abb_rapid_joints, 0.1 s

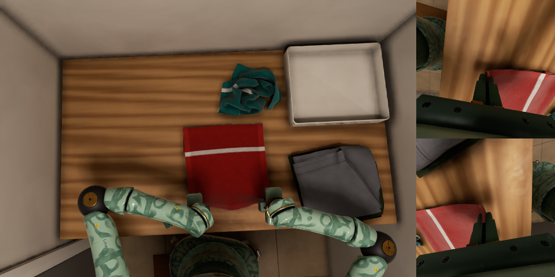R joints 84 37 -79 124 109 -114 19, 450 -112 886, 12 8 -99, -97 -19 -13, 3. L joints 91 35 -89 132 116 -122 61, 395 129 884, 11 10 -99, 97 21 13, 3. Torso joints 259. Base. Camera 472 90 2025, 14 2 -99, 14 -99 0
T_ROB_R: MoveAbsJ [83.6,37.5,-78.5,123.7,108.6,-113.5,19.5], vmax, fine, tool0;
T_ROB_R: g_MoveTo 3.2;
T_ROB_L: MoveAbsJ [91.3,35.0,-89.4,132.5,116.0,-122.0,61.4], vmax, fine, tool0;
T_ROB_L: g_MoveTo 3.2;
Set_torso [259.3];
Set_base [0.0,0.0,0.0];

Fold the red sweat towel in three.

T_ROB_R: MoveAbsJ [79.8,37.9,-79.4,123.0,111.5,-114.0,19.2], vmax, fine, tool0;
T_ROB_R: g_MoveTo 0.0;
T_ROB_L: MoveAbsJ [86.1,34.5,-90.0,131.3,115.7,-119.3,59.4], vmax, fine, tool0;
T_ROB_L: g_MoveTo 0.2;
Set_torso [260.9];
